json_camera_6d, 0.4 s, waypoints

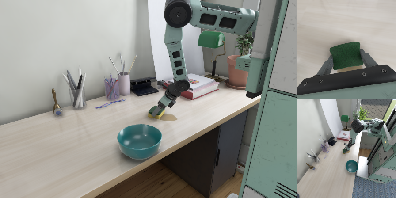R 48 64 1138, -50 66 56, 44 -37 82, 77. Camera 549, 0 -91 -41
{"arm": {"position": [0.048, 0.064, 1.138], "rotation": [-0.746, -0.658, 0.105, 0.438, -0.365, 0.822], "gripper": 0.077}}

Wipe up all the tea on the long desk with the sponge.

{"arm": {"position": [0.075, 0.072, 1.127], "rotation": [-0.748, -0.656, 0.106, 0.437, -0.366, 0.822], "gripper": 0.076}}
